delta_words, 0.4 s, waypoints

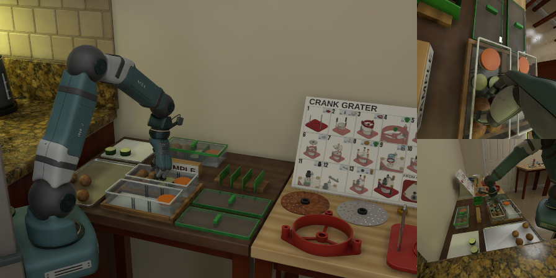R -176 754 1554, -39 84 38, 34 51 -79, 18, tips 15 23 125, 15 68 125, 6 45 64. Base. Camera 797, 0 38 93, 100 1 0

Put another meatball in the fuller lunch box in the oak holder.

R right 0 tipaway 0 open 7t500495500i500505500m500500500
